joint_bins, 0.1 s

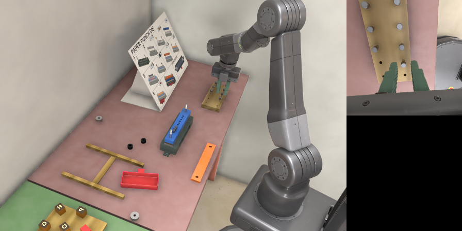R joints 30 38 85 0 57 -133, 460 -304 71, 0 0 -100, -97 -23 0, 22. Torso joints 383. Base. Camera 18 801 908, 40 -65 -65, -82 -57 7

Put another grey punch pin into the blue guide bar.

128 129 129 128 126 128 51 128 128 128 128
